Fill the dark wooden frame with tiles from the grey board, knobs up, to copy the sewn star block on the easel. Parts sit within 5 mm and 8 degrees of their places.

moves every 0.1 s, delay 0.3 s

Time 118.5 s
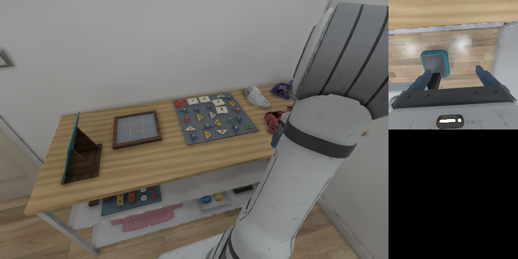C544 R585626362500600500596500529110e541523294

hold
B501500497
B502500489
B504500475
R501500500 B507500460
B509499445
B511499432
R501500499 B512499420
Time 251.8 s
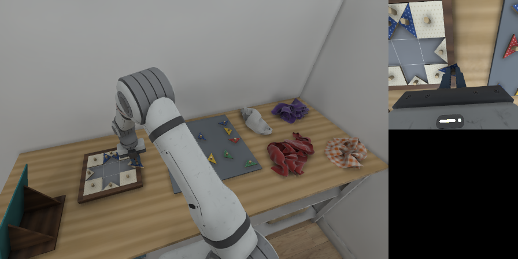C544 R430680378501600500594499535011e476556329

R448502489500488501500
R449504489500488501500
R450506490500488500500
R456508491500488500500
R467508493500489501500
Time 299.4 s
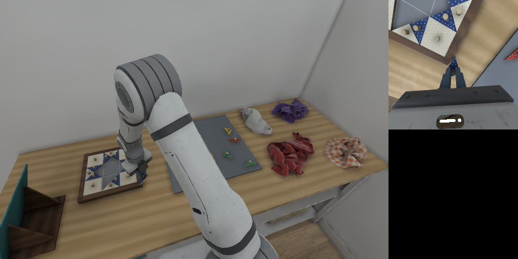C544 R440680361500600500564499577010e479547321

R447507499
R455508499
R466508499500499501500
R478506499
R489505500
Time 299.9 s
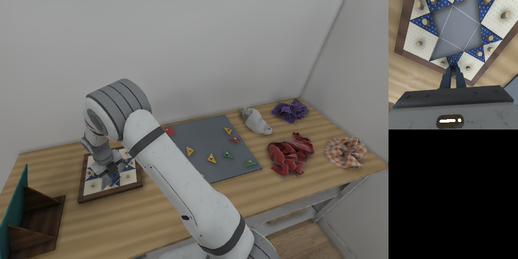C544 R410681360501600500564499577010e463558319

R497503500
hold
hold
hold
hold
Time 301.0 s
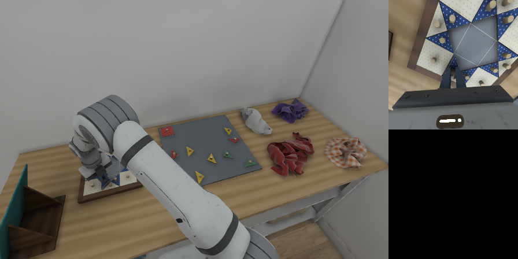C544 R399687359500600500563500578010e457566320

R500504499
R500503499
hold
R500500499
hold
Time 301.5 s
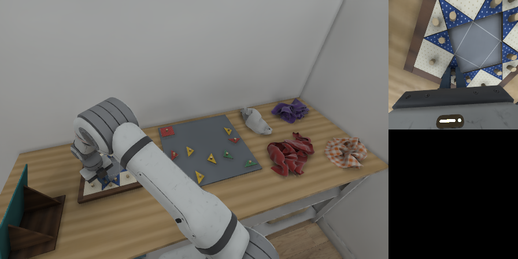C544 R399690359500600500563500578010e456568320

hold
R500500500500500500511
hold
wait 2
R500499500
R500496500
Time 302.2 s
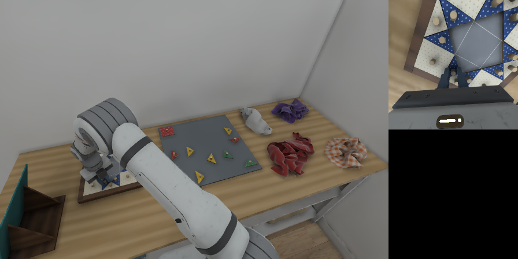C544 R399690359500600500563500578017e456568320

R500492500
R500488500
R501485500500501500500
R506484503500504500500
R513484507500508500500
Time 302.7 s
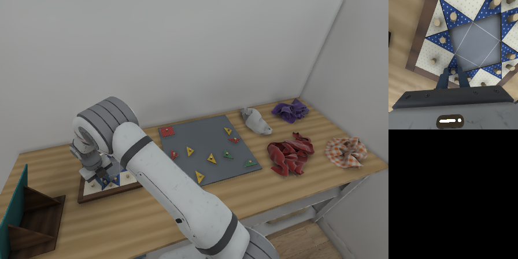C544 R399688359500600500563500578021e456567320

R523488514500511500500
R533493520500513500500
R542497525500514500500
R547498527500514500500
R549499528500514500500
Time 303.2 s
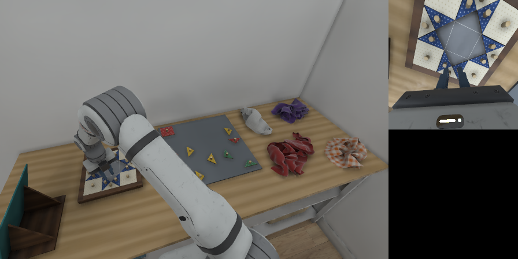C544 R405681362500600500571500571021e461561320

R549500528500514500500
R549500528500513499500
R548500528500513499500
R548499528500514500500
R548499528500514500500
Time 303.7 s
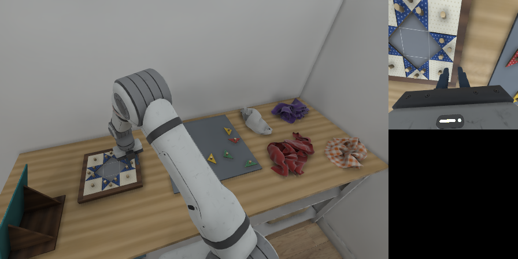C544 R432680378500600500588500547021e474556328

R549500528500514500500
R549501528500514499500
R549500528500514499500
R548500529500513500500
R548500529501513500500
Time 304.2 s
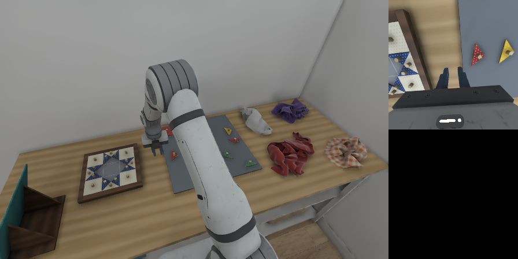C544 R458680394499600500597501523021e489554337

R548499528501514500500
R548499528500514499500
R549500528500514499500
R549501528500514500500
R548500528500513500500
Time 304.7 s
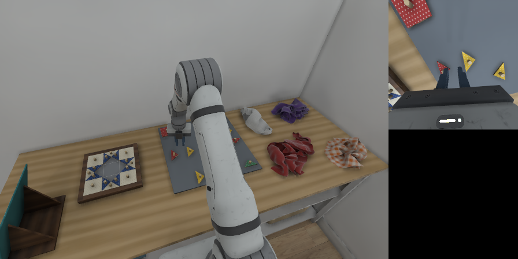C544 R482680408499600500600501500021e503556345

R548500528500513500500
R548499528501514499500
R549500528501514499500
R548500529500514500500
R548502528500514500500
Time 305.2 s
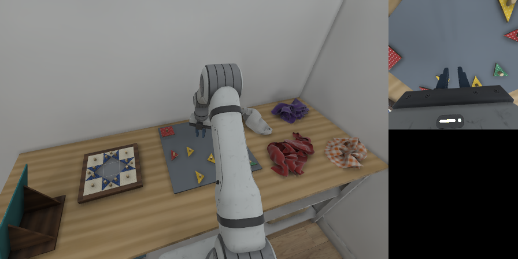C544 R511680425499600500596501472021e517562352

R548504528500513500500
R547507527500513499500
R544510525501514499500
R535511520501513500500
R525510514501511500500
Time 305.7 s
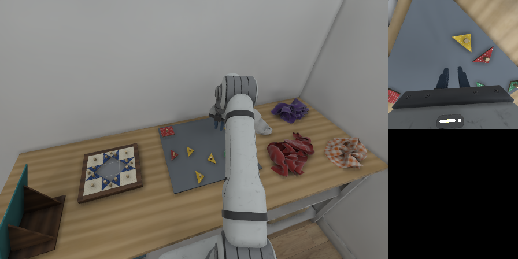C544 R537681440499600499586500449021e531574360

R513508508500508500500
R505506504500505500500
hold
hold
hold
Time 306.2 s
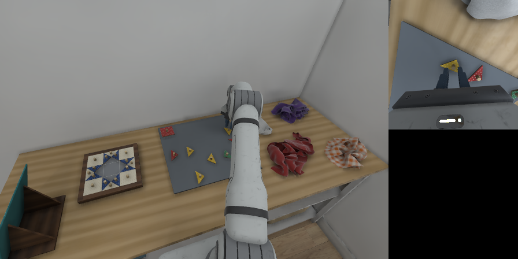C544 R551686448499600500574500432021e540588365

hold
R500504500
R500507500
R500510500
R500510500
R500509500
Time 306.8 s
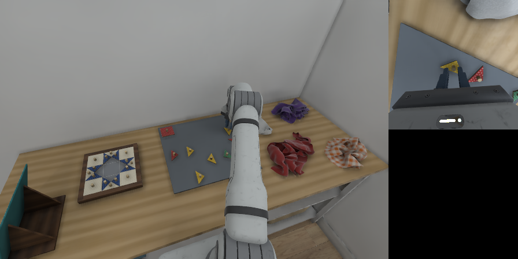C544 R551687449500600500573500432021e540589365

R500506500
hold
hold
hold
R500500500500500500478
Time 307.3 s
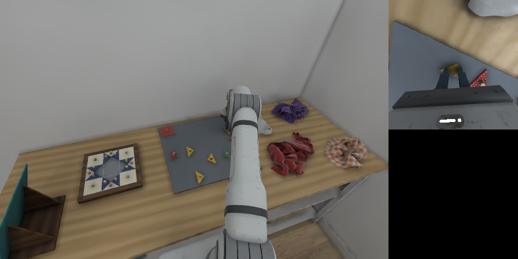C544 R551692449500600500573500432021e540592366

hold
hold
hold
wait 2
R500497499
R500493499
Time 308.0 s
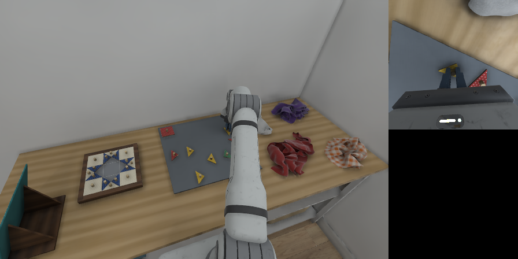C544 R551692449500600500573500432011e540593366

R499487499500499500500
R497482499500497500500
R489479496500494500500
R478479492500491500500
R466482488500488500500
